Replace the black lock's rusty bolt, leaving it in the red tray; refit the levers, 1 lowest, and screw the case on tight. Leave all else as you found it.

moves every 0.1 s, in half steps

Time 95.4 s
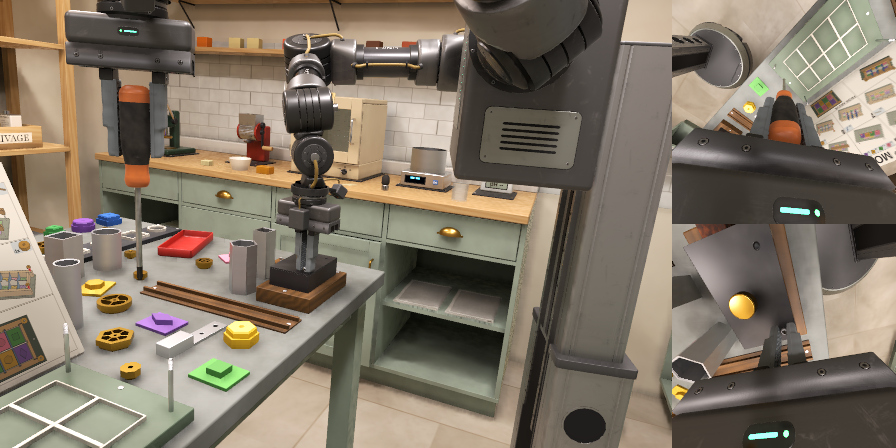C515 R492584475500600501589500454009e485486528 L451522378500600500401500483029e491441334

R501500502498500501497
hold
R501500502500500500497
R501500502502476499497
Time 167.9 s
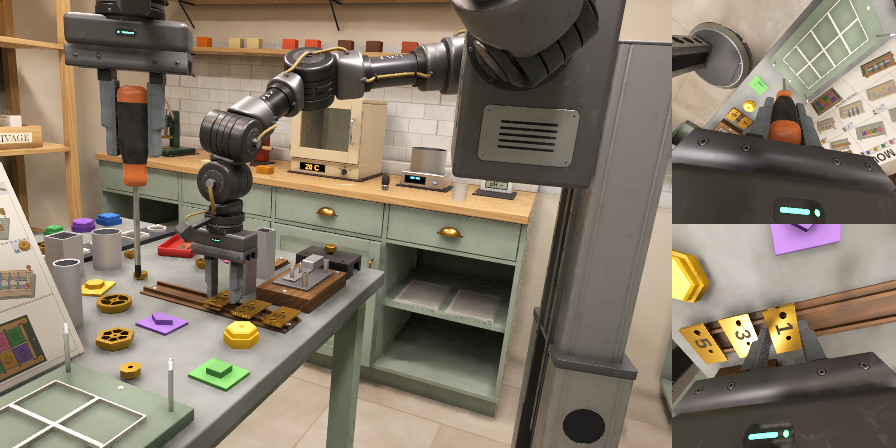C515 R456596463500600500409500541040e488496505 L449522379500600500401500484029e489441335

R539452501
R566438507
R589434522
R595446547
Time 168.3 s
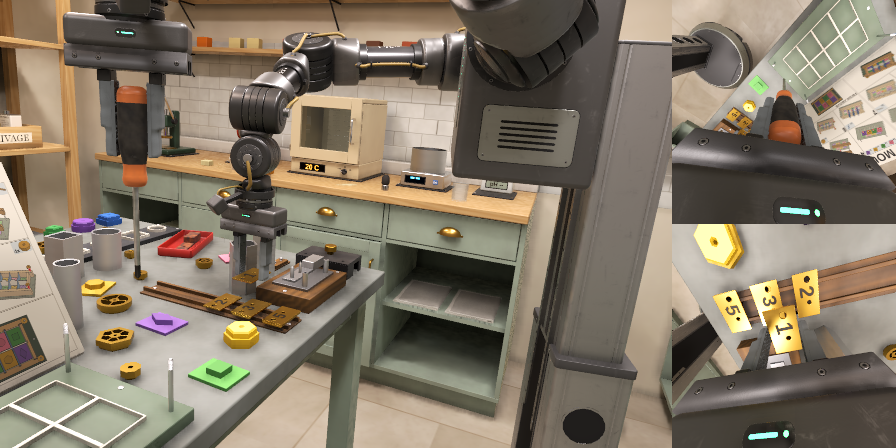C515 R470584466499600500409499541040e486487516 L449522379500600500401500484029e489441335

R590468577
R580490595
R568506595
R550518574
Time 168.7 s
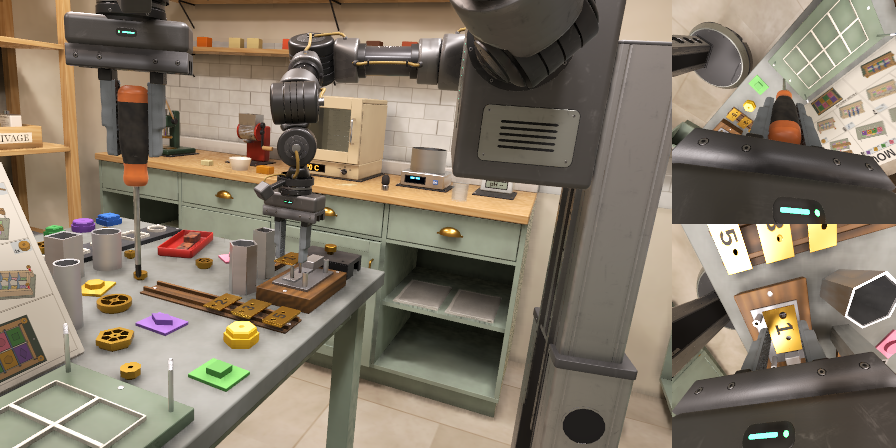C515 R486582484499600500409500541040e487485536 L449522380500600500401500484029e489441335

R530524546
R514522518
R504516505
R500510500
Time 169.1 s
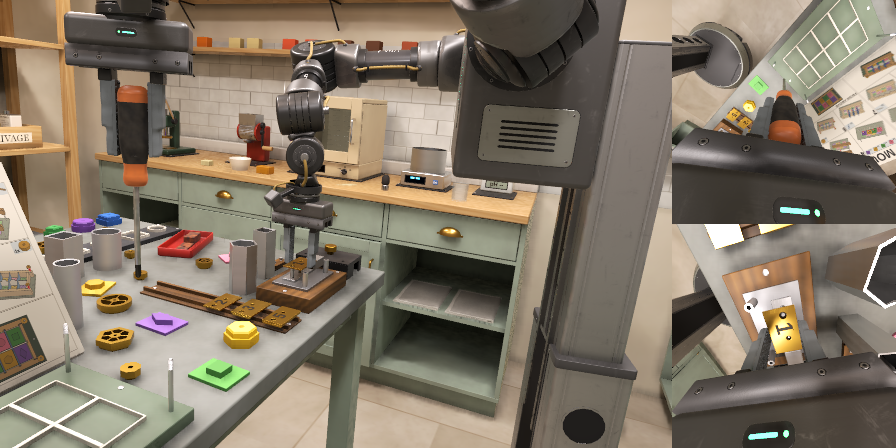C515 R488586488500600500409500541040e488488541 L449522379500600500401500484029e489441335

hold
hold
hold
hold
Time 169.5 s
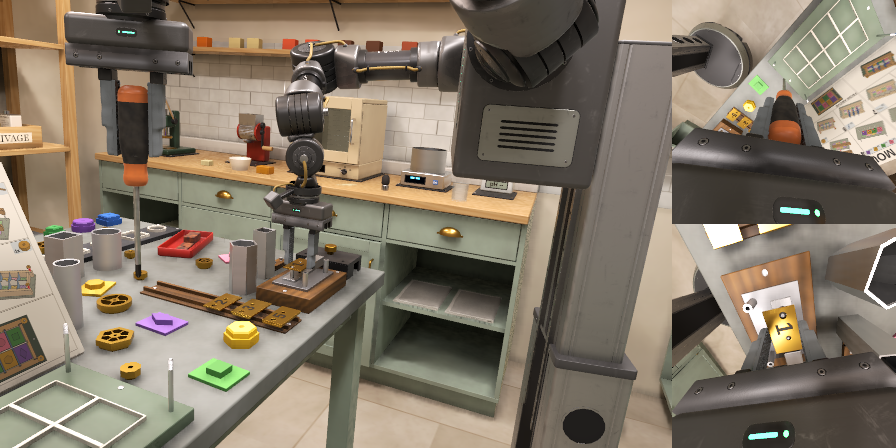C515 R488586488500600500409500541040e488488541 L449522380500600500401500484029e489441335

R502510499
R502520499
R500524500
R501520502
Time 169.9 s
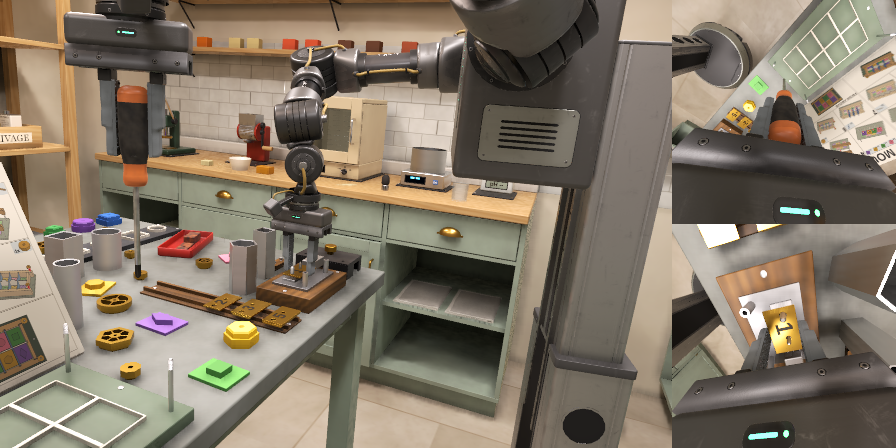C515 R488590488500600500409500541040e488491541 L449522380500600500401500484029e489441335

hold
hold
hold
R500502500500500500510
R500502500500500500508
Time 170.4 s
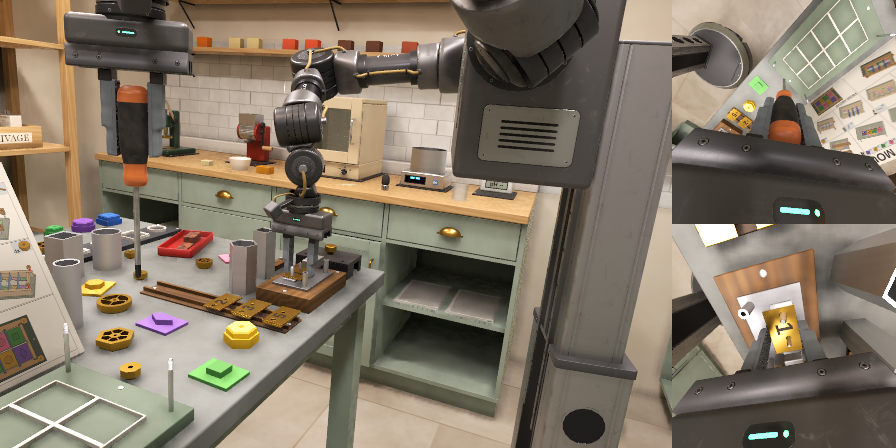C515 R488591488500600500409500541045e488492541 L449522379500600500401500484029e489441335

hold
hold
R500494500
R500488500
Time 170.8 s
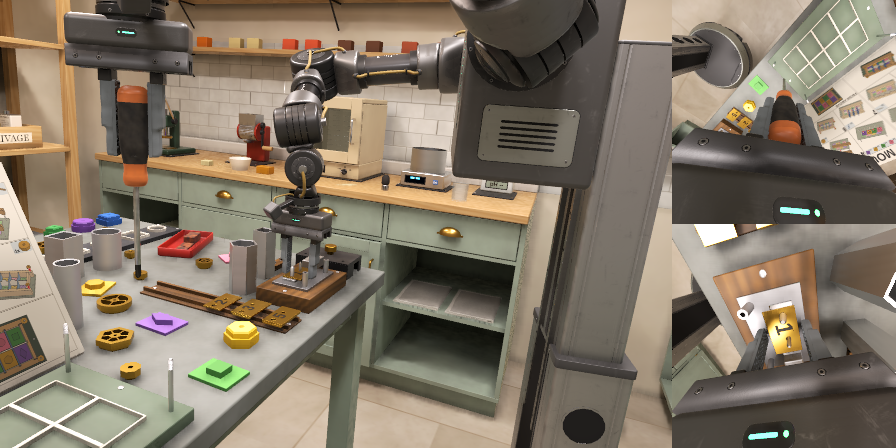C515 R488591488500600500409500541048e488492541 L449522380500600500401500484029e489441335

R499476498
R498462494
R486456477
R469462452
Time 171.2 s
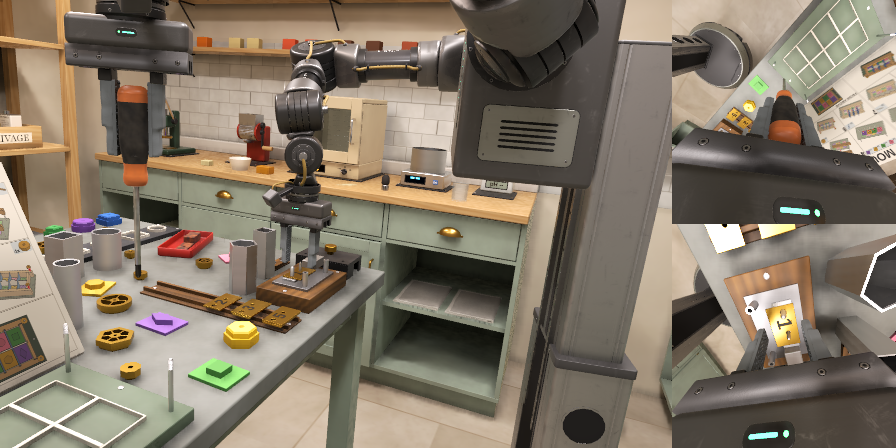C515 R487584486500600500409500541048e488487540 L449522380500600500401500484029e489441335

R451478427
R435492406
R423508408
R412522428
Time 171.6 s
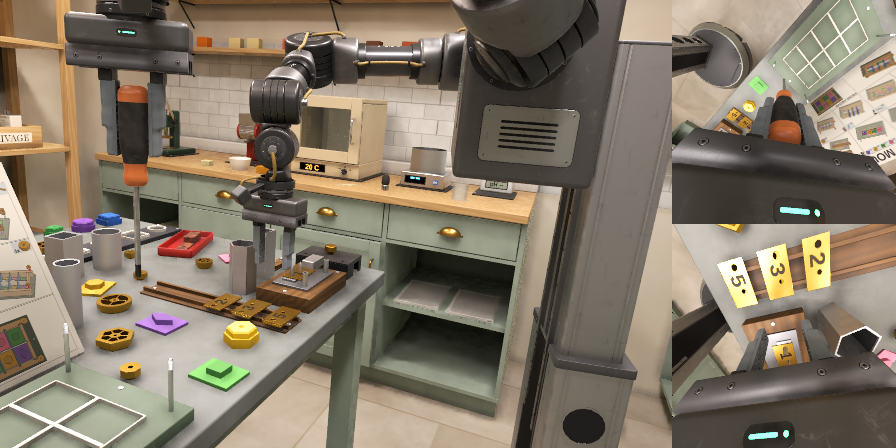C515 R475582469501600500409500541048e486486522 L449522379500600500401500484029e489441335

R409538458
R415552483
R435558501
R460556503
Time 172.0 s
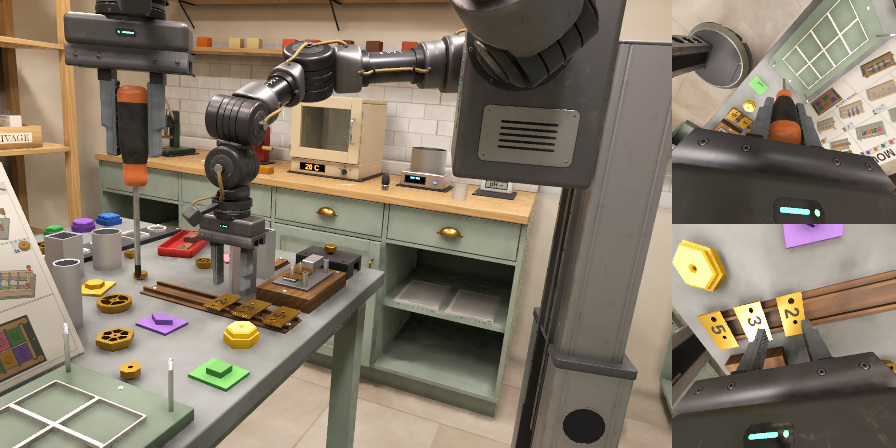C515 R458591463501600500409501541048e487493508 L449522380500600500401500484029e489441335

R482544503
R494528502
R501516502
hold
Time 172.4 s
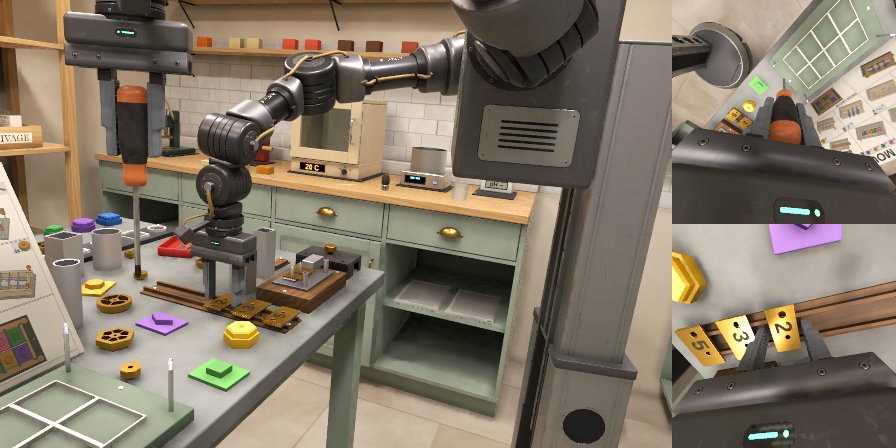C515 R456598463500600500409500541048e488498505 L449522379500600500401500484029e489441335

hold
hold
hold
R500500500500500500460
R500500500500500500460
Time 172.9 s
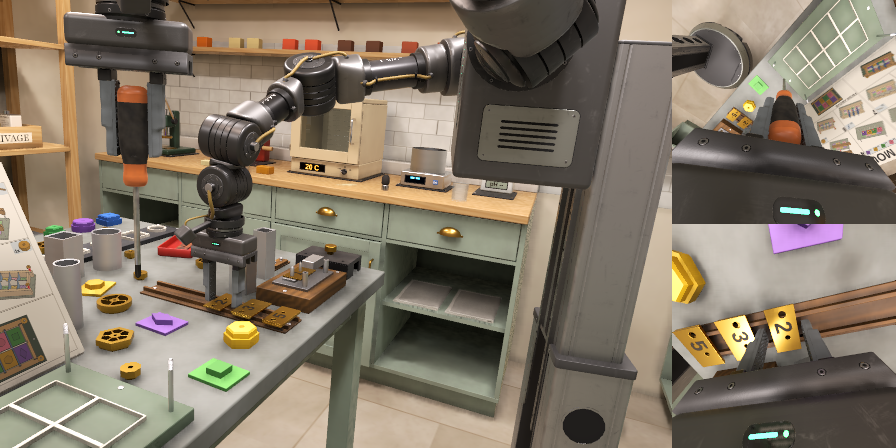C515 R456598464500600500409500541048e488498505 L449522379500600500401500484029e489441335

R500500500500500500460
R500500500500500500463
R501498502
R503492501
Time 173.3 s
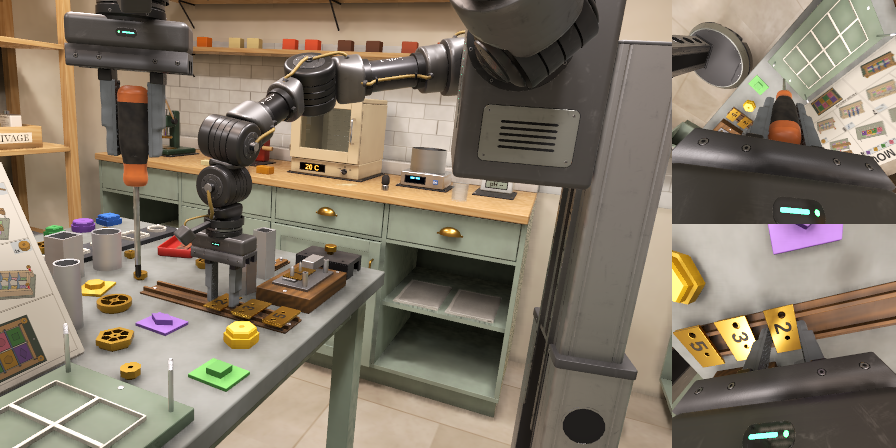C515 R456598464500600500409500541037e488498505 L449522380500600500401500484029e489441335

R509480501
R528460499
R552440500e489452541
R576432512e489446557
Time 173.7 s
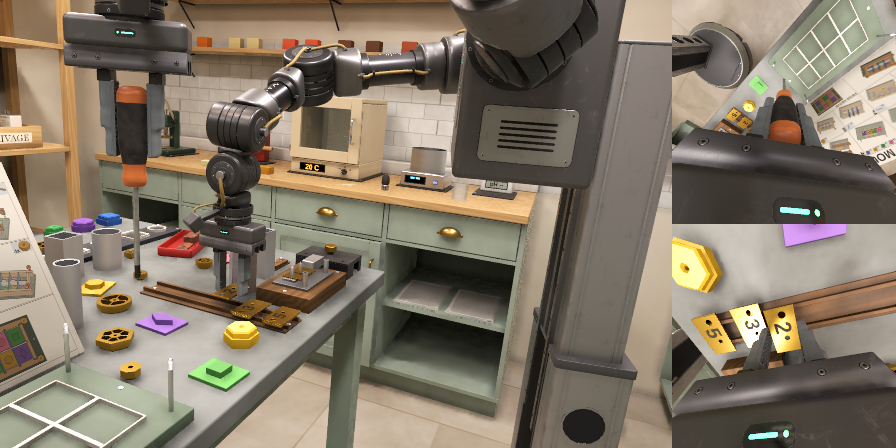C515 R461591463500600500409500541037e486492511 L449522379500600500401500484029e489441335

R593434531e493450572
R593456563e499468591
R587476590e503484602
R573498598e511498601
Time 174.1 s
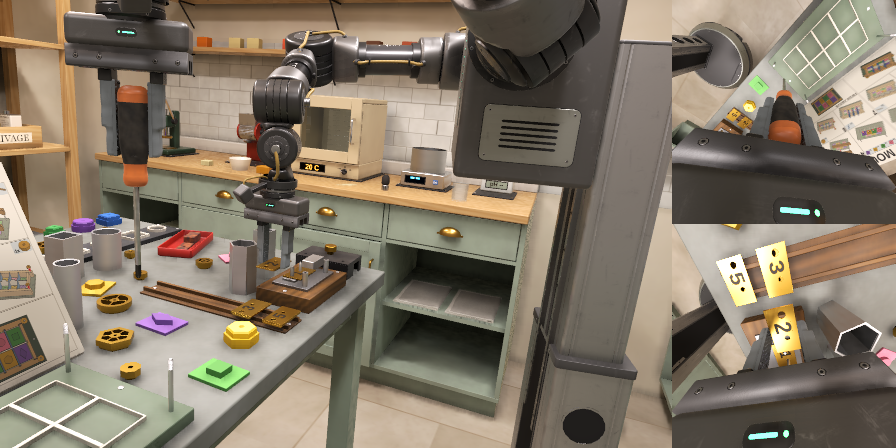C515 R479581475499600500409499541037e486485529 L450522379500600500401500484029e489441335

R559510590e514502585
R539522562e512514556
R522528532e507522527
R506518510
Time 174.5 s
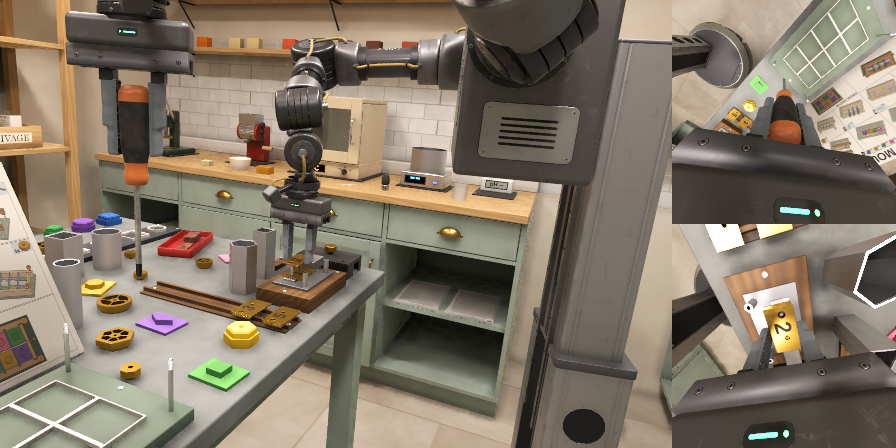C515 R488585488500600500409500541037e488487542 L449522380500600500401500484029e489440335

R503512501
R499504498
hold
R501500502
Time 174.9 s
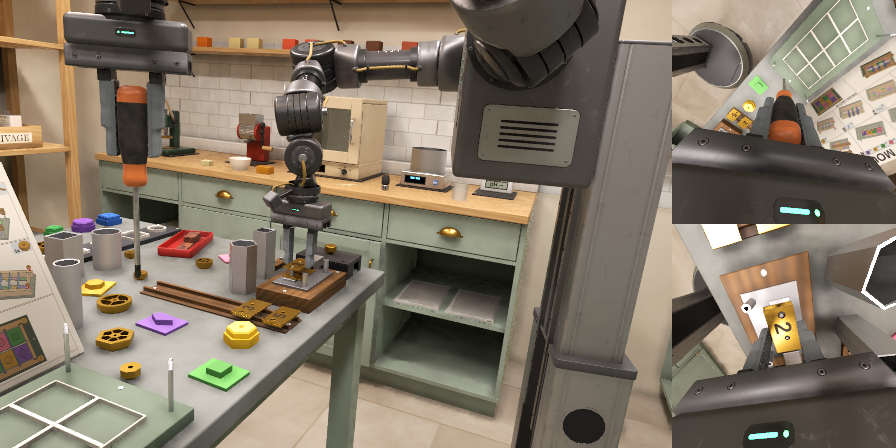C515 R488586488500600500409500541037e488488542 L449522379500600500401500484029e489441335

hold
hold
R500508500
R500516500
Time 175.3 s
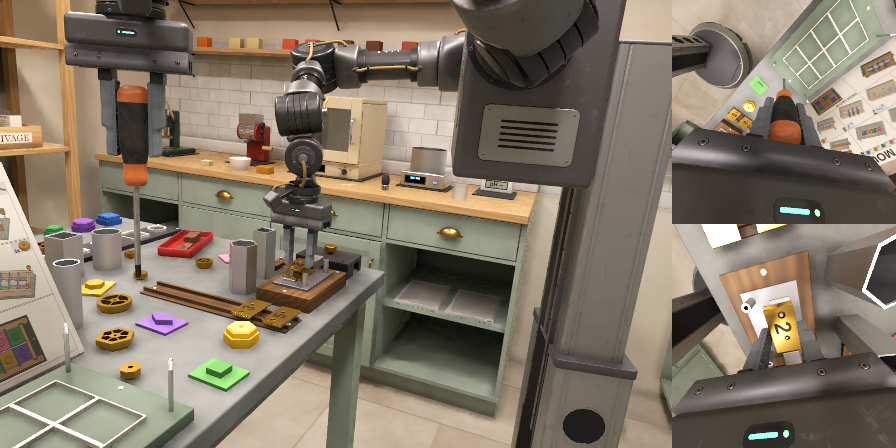C515 R488587488500600500409500541037e488489542 L449522379500600500401500484029e489441335

R500520500
R500518500
hold
hold
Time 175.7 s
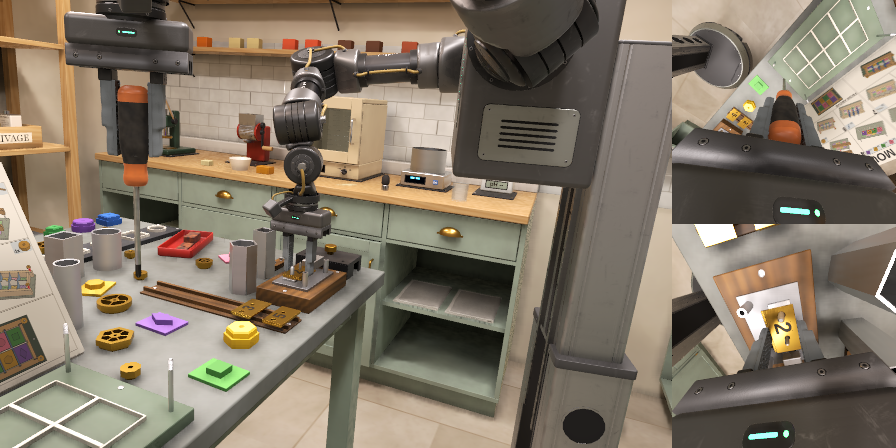C515 R488590488500600500409500541037e488491541 L449522380500600500401500484029e489441335

hold
R501502502500500500515
hold
hold
hold
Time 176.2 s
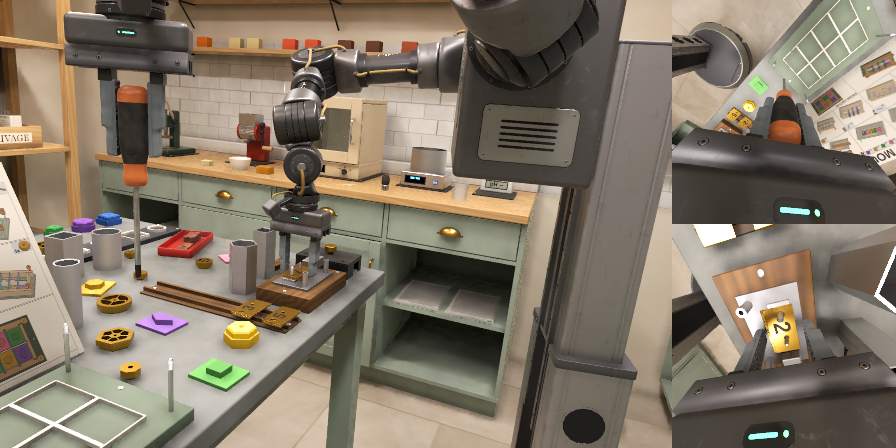C515 R488591489500600500409500541052e488492541 L449522380500600500401500484029e489441335

R502496499
R502486499
R498474494
R494462490
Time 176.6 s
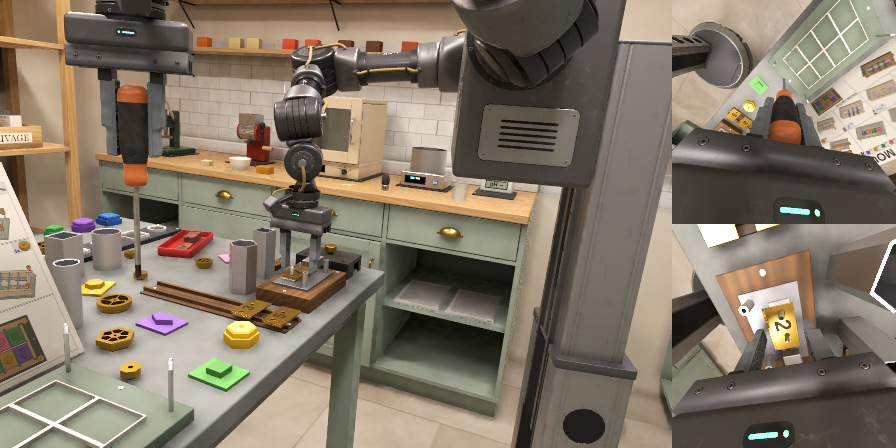C515 R488588488500600500409500541052e488490541 L449522380500600500401500484029e489441335

R483460468
R466468438
R452488414
R439508395
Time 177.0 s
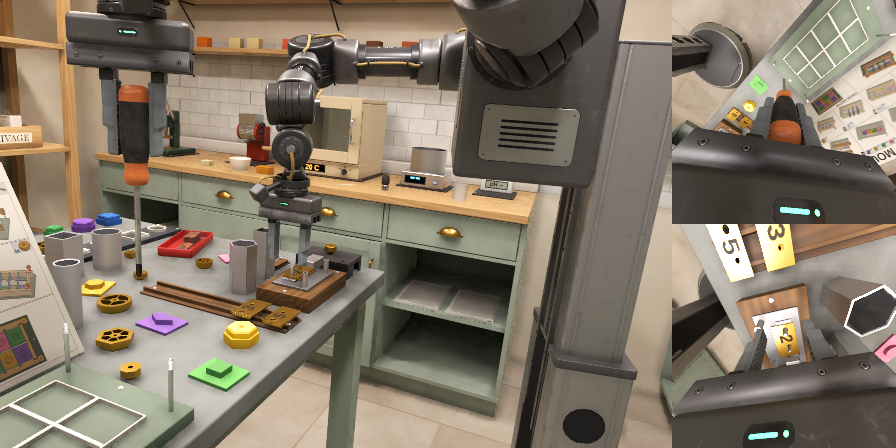C515 R481582477500600500409500541052e486486531 L450522380500600499401500484029e489441335

R441530399
R447548414
R462558440
R478558468499500503500
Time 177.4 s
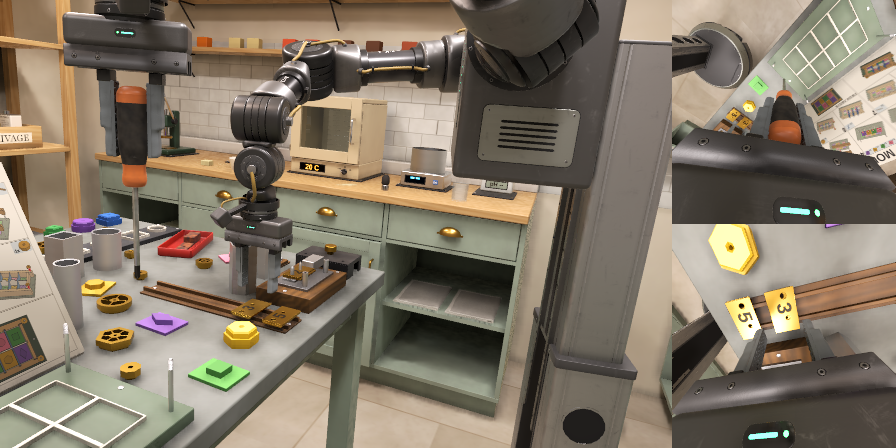C515 R471590459501600500409501541052e487493510 L449522379500600500401500484029e489441335

R491546489
R497530499
R500516500
hold
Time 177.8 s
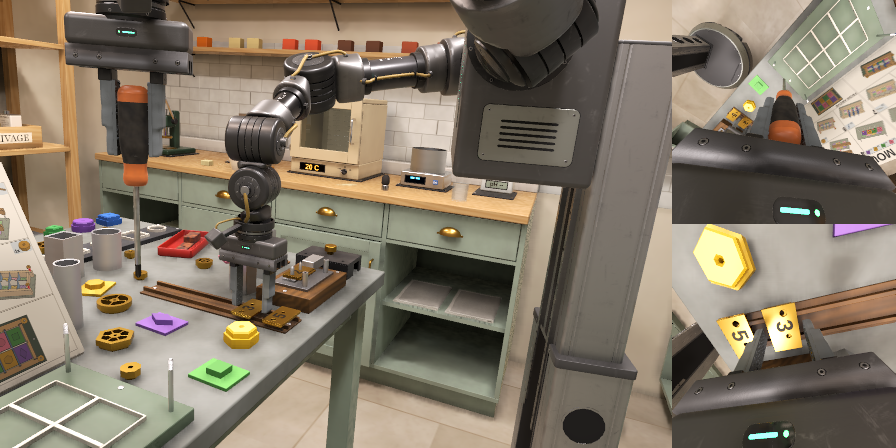C515 R469597457500600500409500541052e488498507 L449522380500600500401500484029e489441335

hold
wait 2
R501500502500500500460
R501500502500500500460
R500500500500500500460
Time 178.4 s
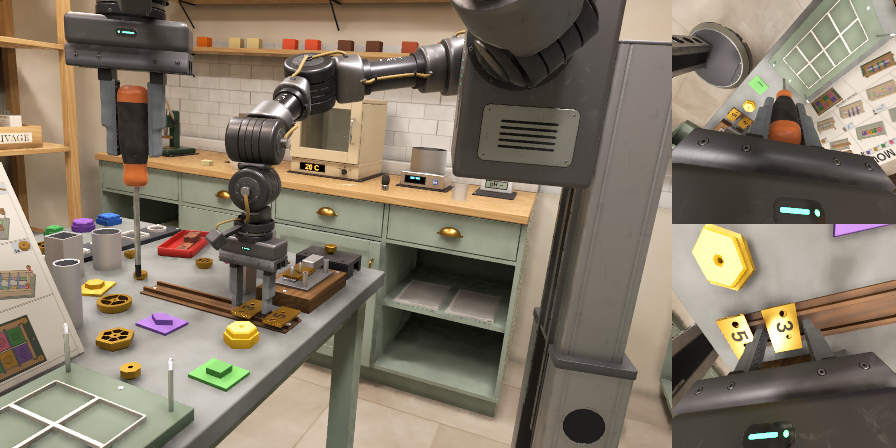C515 R470598457500600500409500541051e488498507 L449522380500600500401500484029e489441335

hold
R500500500500500500490
R501500502500500500490
R501496502500500500490
R501490502
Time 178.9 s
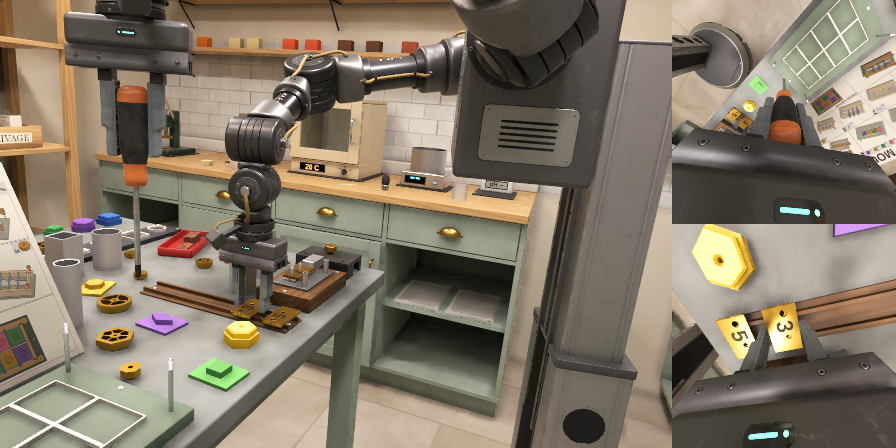C515 R469597457500600500409500541042e488498507 L449522379500600500401500484029e489441335

R506474510
R515452522
R528438542
R542434565
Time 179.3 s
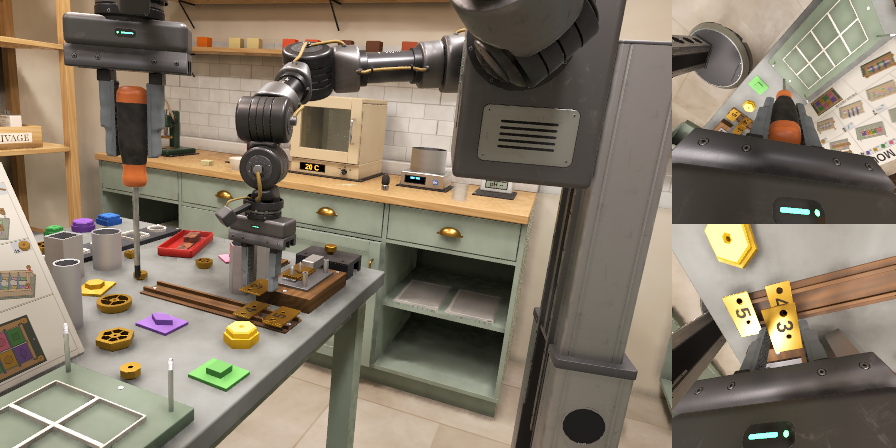C515 R473587463499600500409499541042e486492514 L449522379500600500401500484029e489441335

R554446584e497454592
R560466599
R559488597
R551508583
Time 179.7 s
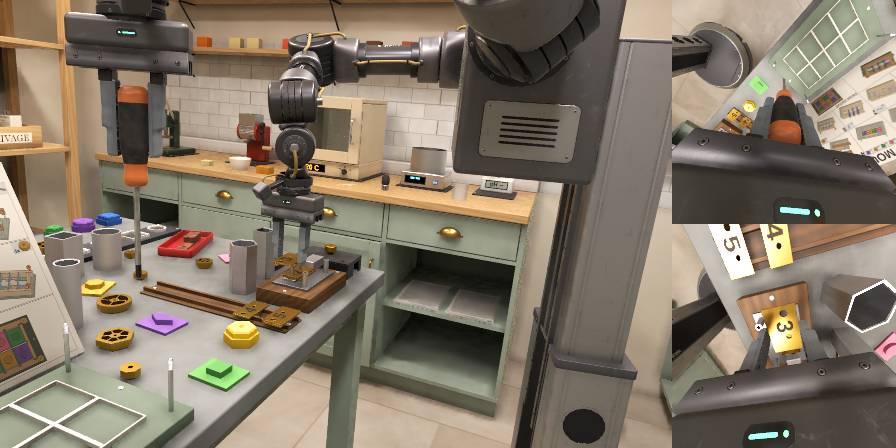C515 R485581482499600500409500541042e487485534 L449522380500600500401500484029e489440335

R534518557
R519524531
R507520512
R501514502
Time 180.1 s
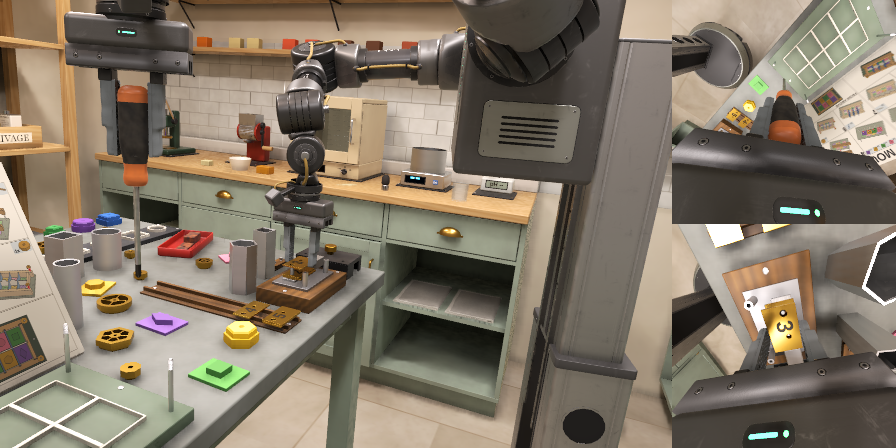C515 R489586488500600500409500541042e488488542 L449522380500600500401500484029e489440335

R500508500
hold
hold
hold
hold
